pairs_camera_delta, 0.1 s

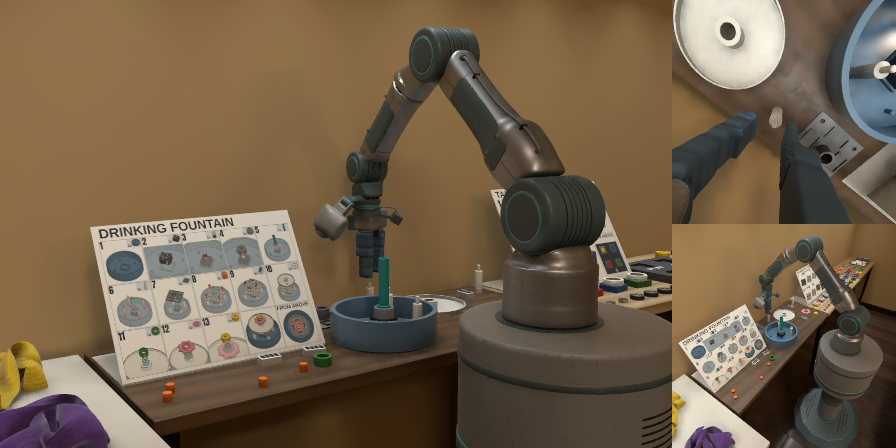R 73 114 1775, 1 99 14, -53 13 -84, 33. Base. Camera 470, -1 -99 -14

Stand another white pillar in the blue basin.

position x=+0 y=+3 z=+1 | base forward=+0 left=+0 turn_left=+0.0
